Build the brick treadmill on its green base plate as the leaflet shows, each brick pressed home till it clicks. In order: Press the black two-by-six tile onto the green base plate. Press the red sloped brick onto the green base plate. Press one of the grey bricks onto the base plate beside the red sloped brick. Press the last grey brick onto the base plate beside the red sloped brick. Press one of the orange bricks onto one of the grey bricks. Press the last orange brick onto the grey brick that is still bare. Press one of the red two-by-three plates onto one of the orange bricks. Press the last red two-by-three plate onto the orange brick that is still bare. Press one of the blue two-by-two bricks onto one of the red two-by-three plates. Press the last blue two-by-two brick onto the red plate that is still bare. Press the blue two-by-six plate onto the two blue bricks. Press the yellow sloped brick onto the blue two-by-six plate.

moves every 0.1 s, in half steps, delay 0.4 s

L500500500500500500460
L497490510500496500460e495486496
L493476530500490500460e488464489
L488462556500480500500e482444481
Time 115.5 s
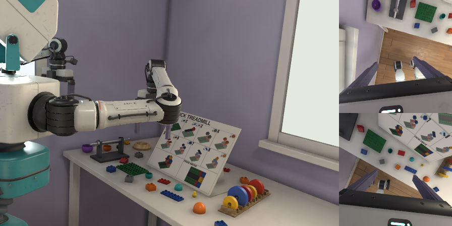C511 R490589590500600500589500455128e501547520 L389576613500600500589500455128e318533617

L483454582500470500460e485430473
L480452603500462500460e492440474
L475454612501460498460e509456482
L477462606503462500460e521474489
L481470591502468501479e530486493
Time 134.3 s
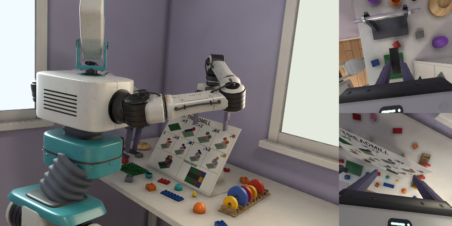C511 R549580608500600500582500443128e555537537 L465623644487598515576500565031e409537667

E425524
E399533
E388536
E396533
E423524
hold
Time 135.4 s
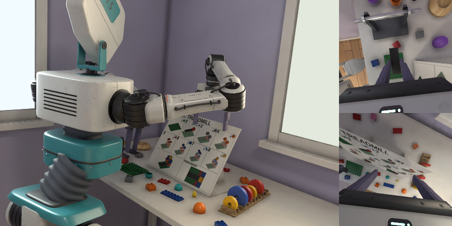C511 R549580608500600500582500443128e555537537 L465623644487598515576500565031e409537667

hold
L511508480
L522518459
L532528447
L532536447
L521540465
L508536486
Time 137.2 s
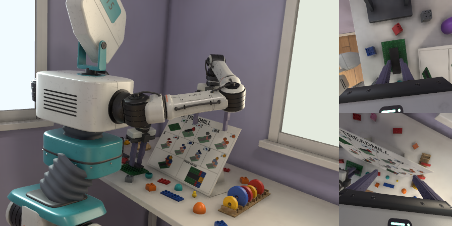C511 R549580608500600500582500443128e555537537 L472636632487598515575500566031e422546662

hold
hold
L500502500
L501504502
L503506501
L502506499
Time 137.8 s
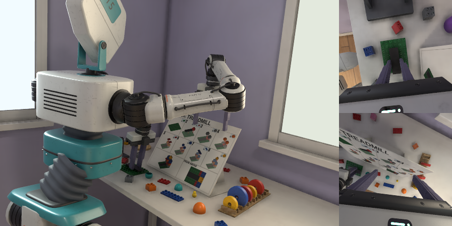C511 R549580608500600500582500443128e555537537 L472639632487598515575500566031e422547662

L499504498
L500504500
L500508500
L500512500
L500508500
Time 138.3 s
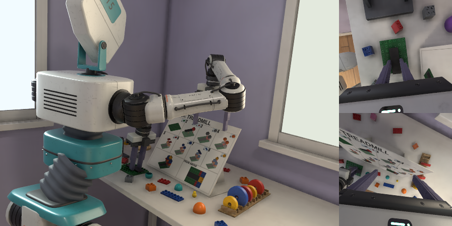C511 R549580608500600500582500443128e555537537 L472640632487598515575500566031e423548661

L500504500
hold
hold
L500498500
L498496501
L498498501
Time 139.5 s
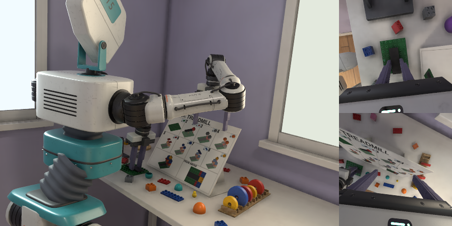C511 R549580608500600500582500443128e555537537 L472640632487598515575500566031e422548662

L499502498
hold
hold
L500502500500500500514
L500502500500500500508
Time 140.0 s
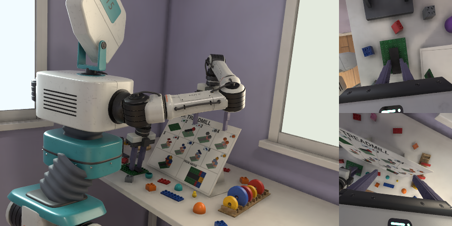C511 R549580608500600500582500443128e555537537 L472640632487598515575500566031e423548661

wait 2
L500500500497500499500
L498494501492500493500
L496488505485500486500
L495490507480500482500
L496496505481500483500
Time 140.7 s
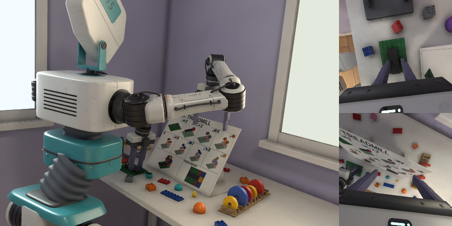C511 R549580608500600500582500443128e555537537 L472640632487598515575500566039e423548661

L498498501488500491500
L500500500
hold
hold
L500500500500500500474
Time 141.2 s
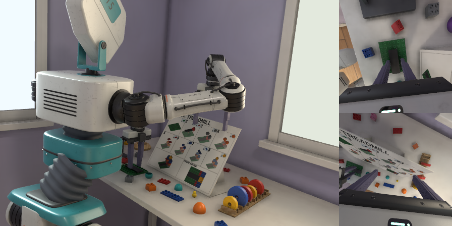C511 R549580608500600500582500443128e555537537 L471638633500600501575500566039e409549669

hold
hold
hold
hold
hold
hold
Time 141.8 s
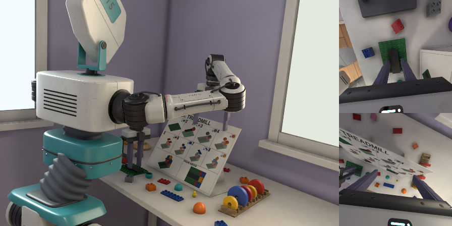C511 R549580608500600500582500443128e555537537 L471638633500600500575500566025e409549669

L500506500
L500512500
L500520500
L500528500
L500534500
L498536501
L498532501
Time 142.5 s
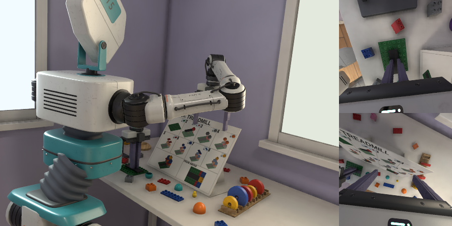C511 R549580608500600500582500443128e555537537 L471639633500600500575500566013e409550669

L498530501
L500516500
L500504500
L500500500
hold
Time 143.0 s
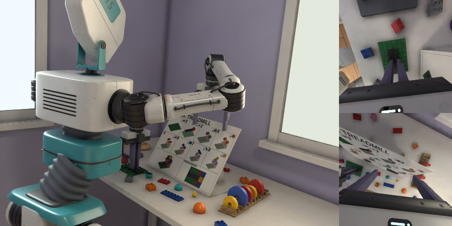C511 R548580607500600500582500443128e555537537 L471640633500600500575500566013e409550669

hold
hold
L498478501500504500534e497478499
L497454502500514500500e492468502
L493438511500540500500e478464506
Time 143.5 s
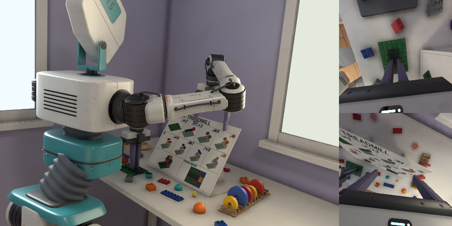C511 R549580608500600500582500443128e555537537 L471640633500600500575500566013e409550669

L485438525500564500500
L473456548500578500500
L463472568500584500500
L457486574501584502500
L459492573501580502500
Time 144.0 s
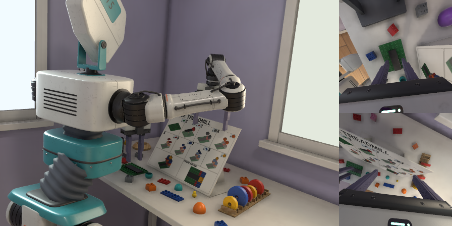C511 R549580608500600500582500443128e555537537 L470630635500600500588500548047e406544669

L464498565501570502500
L470506552501556502500
L482518533501532502500
L493528516e492508502
L498520504e498500501
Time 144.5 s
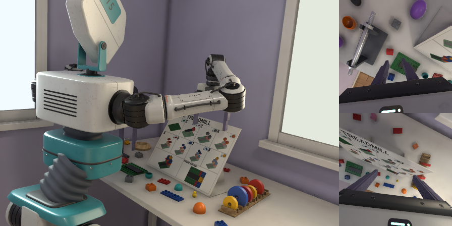C511 R549580608500600500582500443128e555537537 L459624654500600500595500469047e387543673

hold
hold
L500500500500500500500
L500504500
L501518502
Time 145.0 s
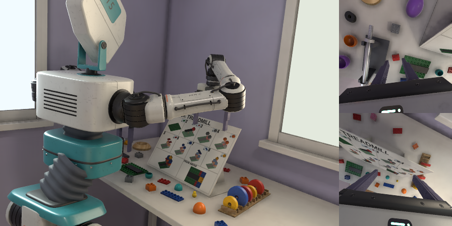C511 R549580608500600500582500443128e555537537 L456628659500600500590500456047e384545674

L503534501
L502546499
L500550500
L500540500
L502528499
L500516500
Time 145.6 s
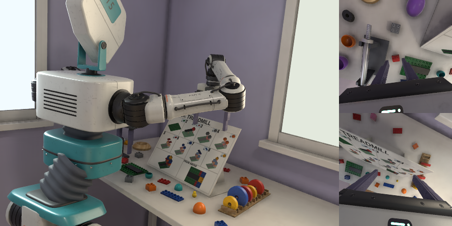C511 R549580608500600500582500443128e555537537 L456632659500600500590500456047e385546674

hold
L500502500
L500500500500500500460
L500500500500500500460
L500500500500500500460
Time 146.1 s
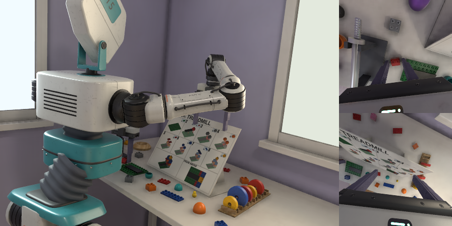C511 R549580608500600500582500443128e555537537 L456641659500600500590500456047e386551674

hold
hold
L500500500500500500468
hold
hold
hold
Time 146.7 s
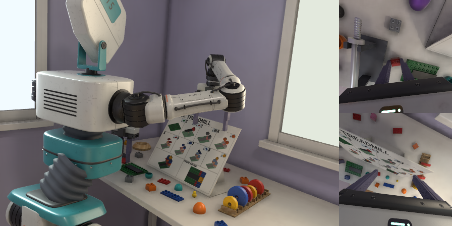C511 R549580608500600500582500443128e555537537 L456642659500600500590500456031e386551674

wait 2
L500474500
L499450498500494500500
L499446491500468500500
L504456484500438500500
L507472473500420500500e512480497
L511484463500412500500e521484497
L511490459500412500500e520490498
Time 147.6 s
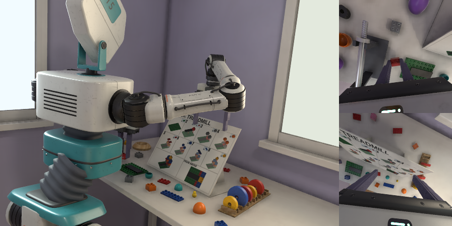C511 R549580608500600500582500443128e555537537 L456633658500600500594500466031e385548674

L509494460499416498500e523494496
L508500463499428498500
L508508470497444499500
L507520480498468501500
L502528492500488500500
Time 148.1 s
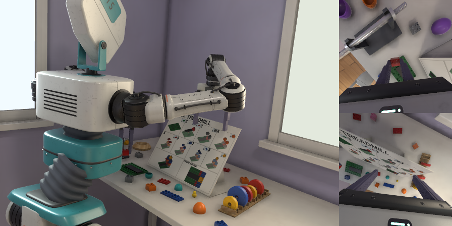C511 R549580608500600500582500443128e555537537 L459628649500600501590500543031e390544673

L502520499
L500508500
hold
hold
L498506501
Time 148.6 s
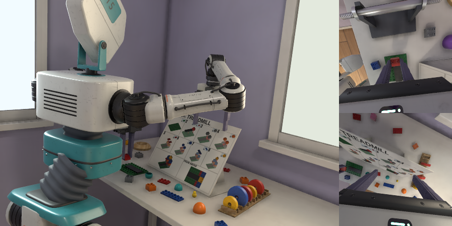C511 R549580608500600500582500443128e555537537 L460633644500600500575500566031e393546673

L499514503
L501522502
L502524499
L500516500
hold
hold
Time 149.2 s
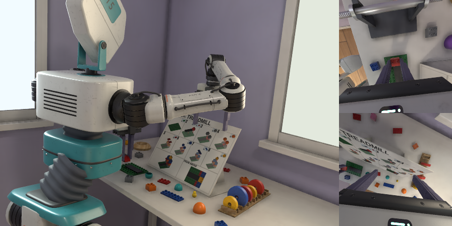C511 R549580608500600500582500443128e555537537 L460635645500600500575500566031e393547673

L500500500
hold
L502502499
L502504499
L500504500
L500504500
L500504500
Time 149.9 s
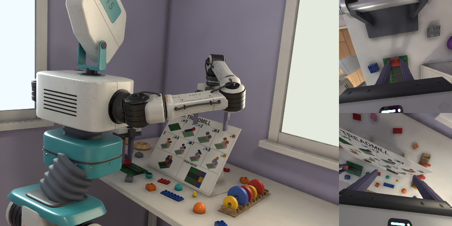C511 R549580608500600500582500443128e555537537 L460638645500600500575500566031e394549673

L500506500
L500512500
L500518500
L500518500
hold
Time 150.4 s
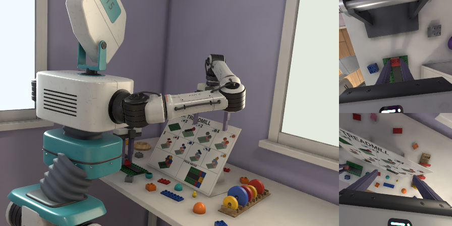C511 R549580608500600500582500443128e555537537 L460639644500600500575500566031e394550673

L500508500
L500502500
hold
hold
L500502500500500500515
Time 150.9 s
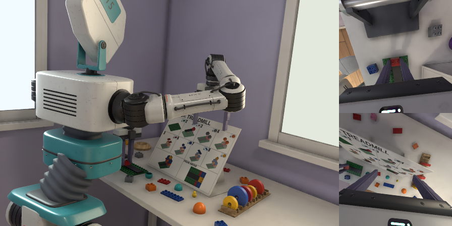C511 R549580608500600500582500443128e555537537 L460640645500600500575500566031e394550673

L500502500500500500510
hold
hold
hold
hold
L500496500
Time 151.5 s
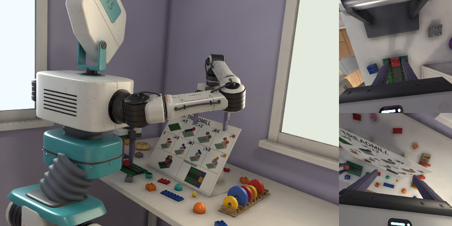C511 R549580608500600500582500443128e555537537 L460640644500600500575500566046e394550673

L499476498
L499454503500500500506
L507436524
L515432549500498500500
L526452580e495476499
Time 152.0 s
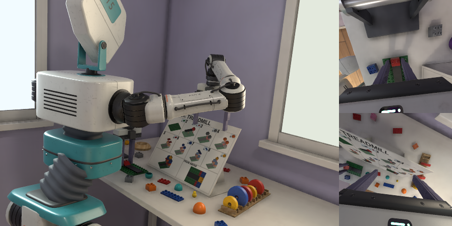C511 R549580608500600500582500443128e555537537 L460638644500600500575500566041e394549673

L533476604500498500500e508490498
L537490611500498500500
L534494605500498500500
L528500592
L524508574502498499500
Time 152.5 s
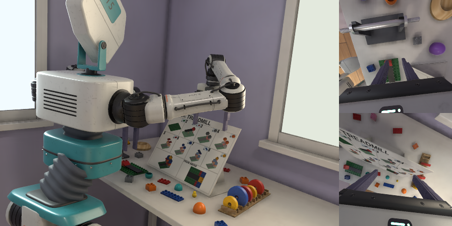C511 R549580608500600500582500443128e555537537 L464625658500600500575500566047e392543673

L514520543
L506526518
L502520503
hold
L500502500
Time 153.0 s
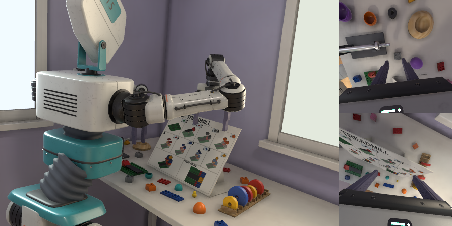C511 R549580608500600500582500443128e555537537 L472625682500600499573501568047e398546672

hold
L500502500
L501516502
L501534502
L502548499
L502550499
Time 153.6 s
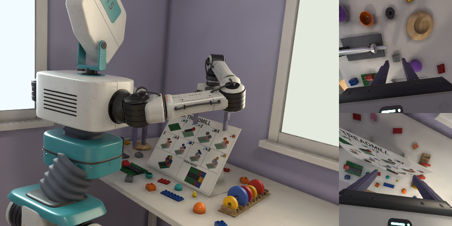C511 R549580608500600500582500443128e555537537 L472628683500600500574500568047e399548672

L500542500
L501528502
L500514500
L500506500
hold
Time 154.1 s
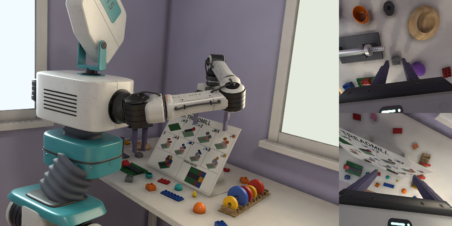C511 R549580608500600500582500443128e555537537 L472637683500600500573500568047e400552671

hold
L502500499500500500460
L502500499500500500460
L500500500500500500460
hold
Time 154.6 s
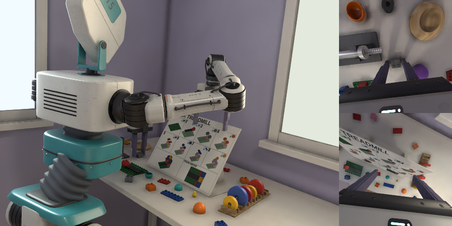C511 R549580608500600500582500443128e555537537 L472641684500600500573500568047e401555671

L500500500500500500466
hold
hold
hold
hold
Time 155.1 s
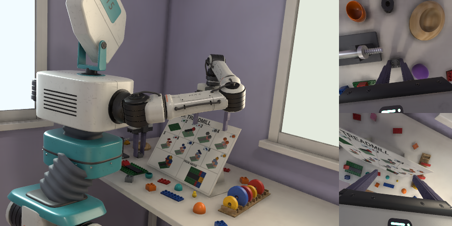C511 R549580608500600500582500443128e555537537 L473641684500600500573500568031e401555671

hold
L499478498
L498454497500504500500
L496440493500526500500
L495440484501550502500
L493452467501566502500
L491470449498576501500e489478502
L488486440498580501500
L485496435498580501500
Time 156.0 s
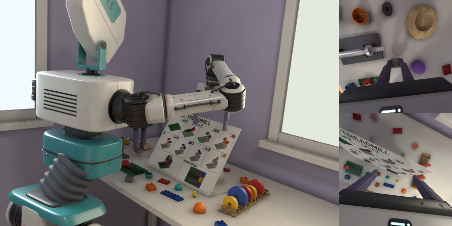C511 R549580608500600500582500443128e555537537 L472632682501600500582499557031e398549672

L486500432498580501500
L489500433500578500500
L488502435500576500500
L488506440499574503500
L490514450499562503500
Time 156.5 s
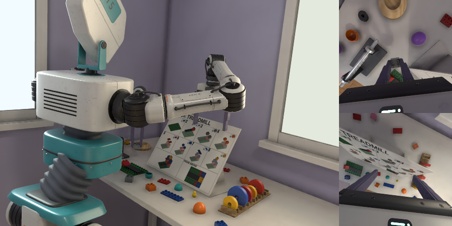C511 R549580608500600500582500443128e555537537 L470626669500600500600500495031e395546672

L494524462500544500500e504506500
L497530479499524498500e506506499
L499530494e506510499
L499520498e500510500
Le498506501
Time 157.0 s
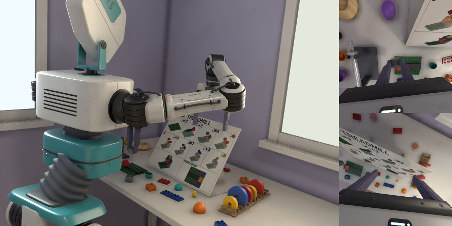C511 R549580608500600500582500443128e555537537 L466627652500600500573501432031e395547672

hold
hold
L504508502
L505514504
L504522502
